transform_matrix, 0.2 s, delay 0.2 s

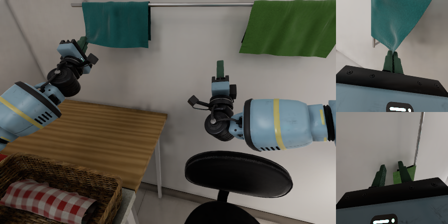R 689 -74 1223, 86 1 51, -50 23 84, 33. L 729 439 1287, 89 15 42, 43 -3 -90, 2. Base. Head 10 35. Camera 168 15 1392, 81 14 -57, 17 -99 0
right matrix: 0.107 -0.499 0.860 0.689 0.973 0.230 0.013 -0.074 -0.204 0.835 0.511 1.223; gripper: 0.033
left matrix: 0.125 0.428 0.895 0.729 -0.988 -0.025 0.150 0.439 0.087 -0.903 0.420 1.287; gripper: 0.002
base: 0.000 0.000 0.000
head: 0.173 0.610

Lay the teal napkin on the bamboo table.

right matrix: 0.096 -0.508 0.856 0.692 0.972 0.232 0.029 -0.069 -0.214 0.829 0.516 1.223
left matrix: 0.126 0.413 0.902 0.726 -0.988 -0.032 0.152 0.439 0.091 -0.910 0.404 1.289; gripper: 0.000
head: 0.172 0.607
